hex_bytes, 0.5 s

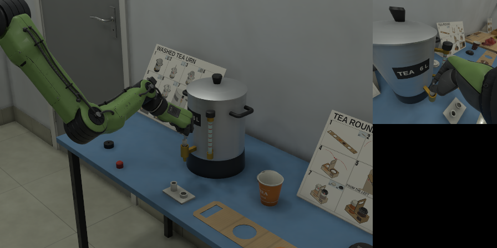R -13 842 1651, 14 88 45, 96 0 -29, 0, tips 15 38 124, 16 55 125, 6 44 69, -10 41 61. Base. Camera 1026, 0 44 90, 100 1 0

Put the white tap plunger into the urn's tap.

7658049308677ED747FF1800800800800800800800800800800800800800800800
